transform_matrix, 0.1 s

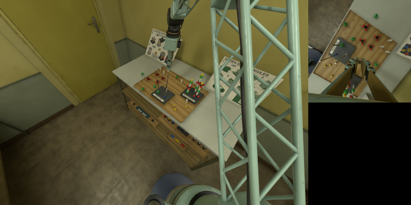R 815 459 231, 2 0 -100, 99 10 2, 13. Base. Camera 47 241 784, 54 25 -80, 42 -91 0
matrix: -0.101 0.995 0.018 0.815 0.995 0.101 0.002 0.459 0.001 0.018 -1.000 0.231; gripper: 0.013
base: 0.000 0.000 0.000

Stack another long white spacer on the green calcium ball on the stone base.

matrix: -0.101 0.995 0.000 0.763 0.995 0.101 -0.002 0.472 -0.002 0.000 -1.000 0.245; gripper: 0.010
